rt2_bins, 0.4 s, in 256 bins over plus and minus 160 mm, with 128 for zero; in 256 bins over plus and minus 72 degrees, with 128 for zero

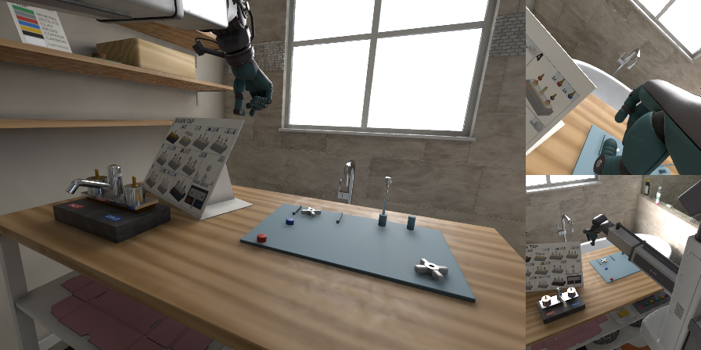R 739 247 270, 0 1 -100, 100 3 0, 10, tips 17 27 103, 18 68 104, 7 36 86, -9 31 78, -18 32 70. Base. Camera 201 -141 273, 83 52 -22, 54 -84 3

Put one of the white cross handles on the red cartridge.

0 161 86 82 128 128 123 216 128 128 128 128 128 128 128 128 128 128 128 128 128 128 128 128 128 128
